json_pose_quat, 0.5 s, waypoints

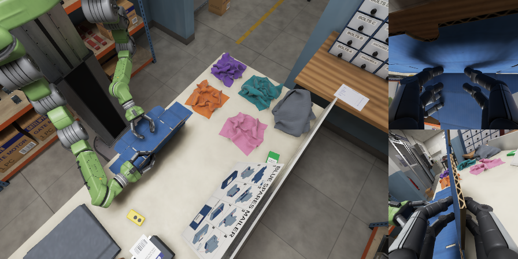R 510 -121 899, 8 97 -23, 90 -17 -40, 0, tips 18 -5 145, 18 7 145, -18 10 147, -18 -2 145. L 394 -29 829, 79 -29 -55, 34 94 -1, 38, tips 18 28 146, 18 -26 145, -18 -28 146, -18 28 146. Base. Camera 880 -276 1806, -27 36 -89, 83 56 -2
{"right": {"position": [0.510, -0.121, 0.899], "rotation": [0.505, -0.676, -0.401, -0.358], "gripper": 0.000, "thumb": [0.018, -0.005, 0.145], "index": [0.018, 0.007, 0.145], "middle": [-0.018, 0.010, 0.147], "ring": [-0.018, -0.002, 0.145]}, "left": {"position": [0.394, -0.029, 0.829], "rotation": [0.469, 0.148, 0.866, -0.086], "gripper": 0.038, "thumb": [0.018, 0.028, 0.146], "index": [0.018, -0.026, 0.145], "middle": [-0.018, -0.028, 0.146], "ring": [-0.018, 0.028, 0.146]}, "base": [0.000, 0.000, 0.000]}

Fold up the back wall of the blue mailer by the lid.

{"right": {"position": [0.532, -0.122, 0.891], "rotation": [0.526, -0.720, -0.335, -0.304], "thumb": [0.018, 0.023, 0.127], "index": [0.018, -0.032, 0.117], "middle": [-0.018, -0.032, 0.116], "ring": [-0.018, 0.032, 0.117]}, "left": {"position": [0.393, -0.026, 0.818], "rotation": [0.462, 0.153, 0.870, -0.080], "gripper": 0.040, "thumb": [0.019, 0.028, 0.146], "index": [0.018, -0.028, 0.146], "middle": [-0.018, -0.027, 0.146], "ring": [-0.018, 0.027, 0.146]}}
